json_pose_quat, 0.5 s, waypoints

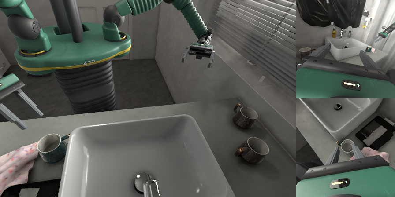R 438 -259 186, 49 33 -81, 63 -78 6, 47. L 471 432 246, 58 -81 -7, -81 -58 -8, 110. Camera 899 -118 610, -60 41 -69, 52 85 6
{"right": {"position": [0.438, -0.259, 0.186], "rotation": [0.075, -0.893, -0.327, -0.299], "gripper": 0.047}, "left": {"position": [0.471, 0.432, 0.246], "rotation": [0.288, 0.637, -0.359, 0.618], "gripper": 0.110}}

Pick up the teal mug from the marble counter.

{"right": {"position": [0.462, -0.271, 0.148], "rotation": [0.014, -0.936, -0.265, -0.233]}, "left": {"position": [0.471, 0.431, 0.247]}}
